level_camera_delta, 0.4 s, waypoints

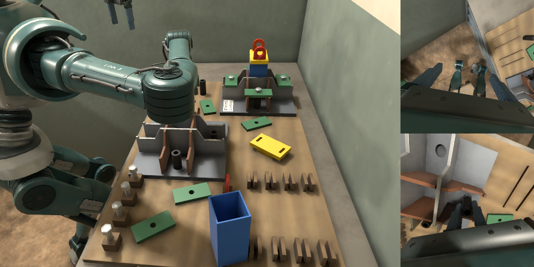R -69 458 734, 0 100 -1, -40 1 92, 23. L -302 282 1076, 0 100 0, 68 0 -73, 110. Base. Camera 549, -3 60 80, 100 5 0

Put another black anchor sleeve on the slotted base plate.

R500512500500499500477 L500500500 B500500500
